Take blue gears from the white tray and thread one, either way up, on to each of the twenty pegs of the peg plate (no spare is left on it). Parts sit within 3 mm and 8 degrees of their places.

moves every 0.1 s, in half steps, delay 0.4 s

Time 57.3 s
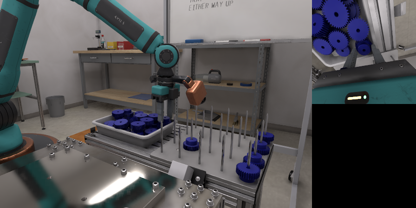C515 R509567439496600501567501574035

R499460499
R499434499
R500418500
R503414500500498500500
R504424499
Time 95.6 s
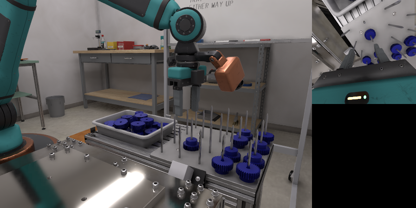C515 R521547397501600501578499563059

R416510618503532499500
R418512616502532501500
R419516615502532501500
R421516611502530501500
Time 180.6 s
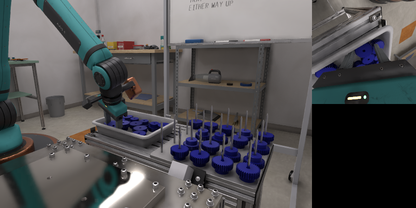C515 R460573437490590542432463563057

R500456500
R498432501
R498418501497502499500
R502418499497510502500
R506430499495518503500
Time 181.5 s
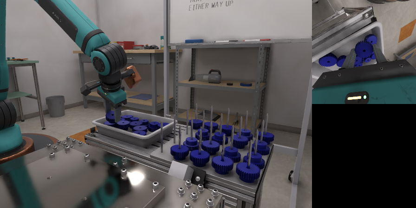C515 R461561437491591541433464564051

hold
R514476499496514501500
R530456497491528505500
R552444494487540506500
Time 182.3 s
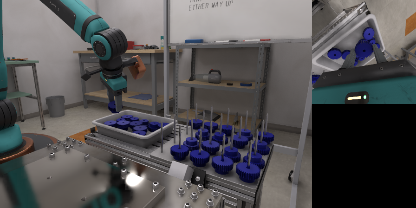C515 R464551436495592538446466577051

R588484491484548506500
R589488490485548507500
R587494490484548506500
R587498489485548505500
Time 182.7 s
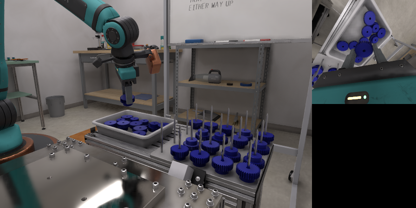C515 R477545434500595531470471591051

R587500489483548507500
R588500489484548506500
R588500492484548507500
R588500491485548506500
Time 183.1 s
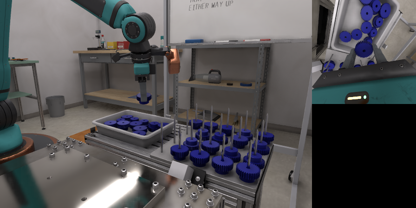C515 R492544433503598522498478598051

R586500490485548506500
R587500490485548507500
R586500490485546506500
R580500491487538504500
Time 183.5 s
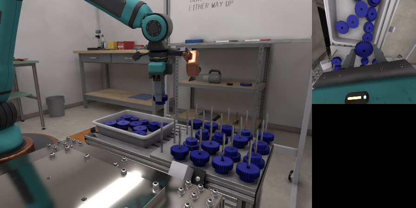C515 R507544431503599512526487596051

R570500493490528503500
R547498496
hold
hold
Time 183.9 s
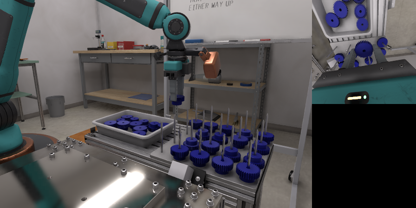C515 R521545429501600503551497586051

hold
hold
hold
hold
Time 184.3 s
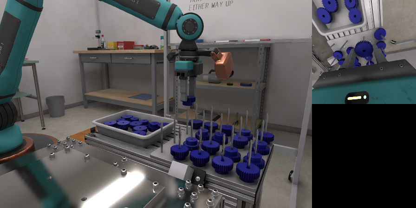C515 R529545429500600500559500581051

R497506500
R496516498
R496526498
R497530500
R497538500
R497552500
R497572500
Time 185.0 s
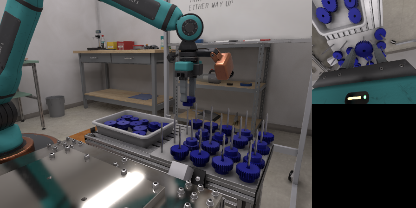C515 R529546429500600500559500581051

R497586500
R497588500
R497580500
R497562500
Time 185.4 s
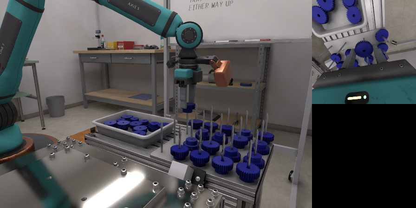C515 R529552428500600500559500581051

R497542500500500500514
R497522500500500500508
hold
hold
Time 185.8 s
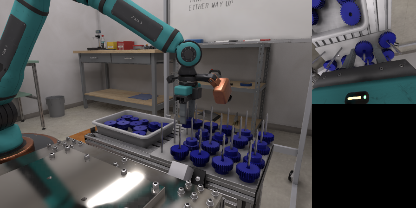C515 R529567428500600500559500581051

hold
hold
R498466501
R498432501
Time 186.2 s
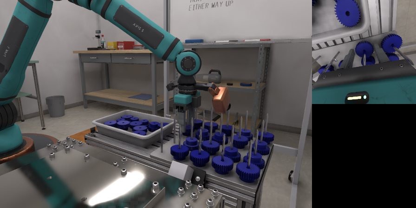C515 R528573428500600500559500581059

R497394500
R491374501
R461384511
R425408522
R390452533501500502500
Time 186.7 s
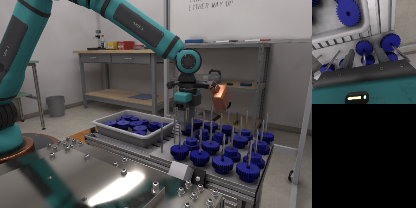C515 R528569428500600500559500581059

R372486538
R366514540
R363526540501500502500
R362530541
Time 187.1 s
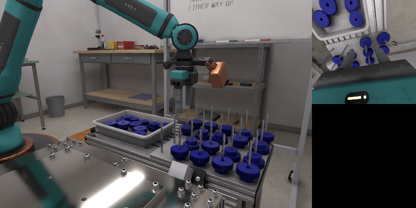C515 R523551430500600500559500581059

R362532542504500502500
R362532542
R368530540
R386526535
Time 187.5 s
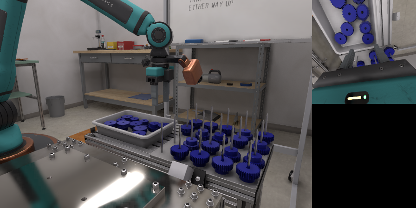C515 R502551436500600501559500581059

R410520527
R445512516
hold
R490500503
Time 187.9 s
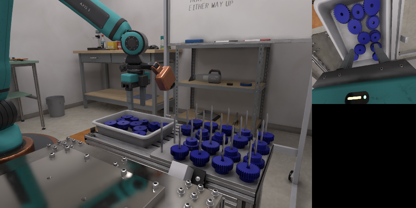C515 R480556443499600502559499581059

hold
hold
hold
hold
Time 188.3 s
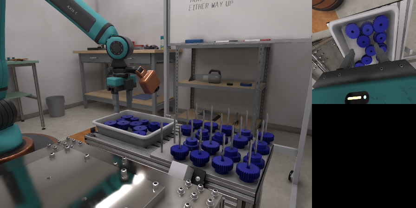C515 R469559447499600502559499581059

R499526498
R497552500501500502500
R497568500
R498564501
R497552502
R498540501
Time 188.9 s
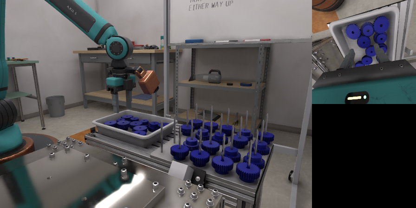C515 R468560447499600502559499581059

R498524501
hold
hold
R497498500500500500484
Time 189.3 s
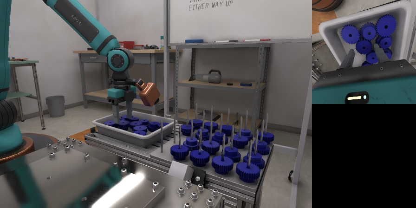C515 R468571447498600503559499581059

hold
hold
hold
R500494500
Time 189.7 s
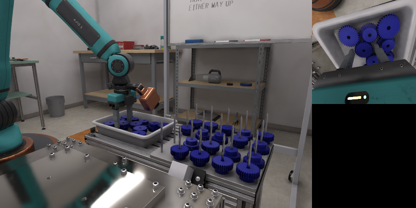C515 R468574447498600503559499581059

R500480500
R500460500
R497436500
R499418498
R502416499
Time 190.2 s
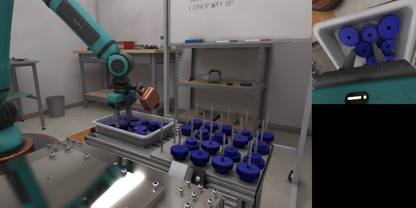C515 R468574447498600503559499581051

R505424496
R505450496
R502472496
hold
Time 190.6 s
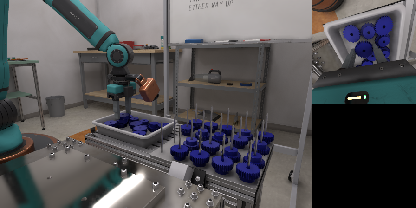C515 R468564447498600503559499581051

R497496500499500498500
hold
hold
hold
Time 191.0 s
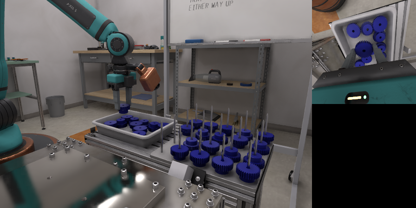C515 R469556446498600503559499581051

R514472489
R531448474
R560432453
R582436433499500498500
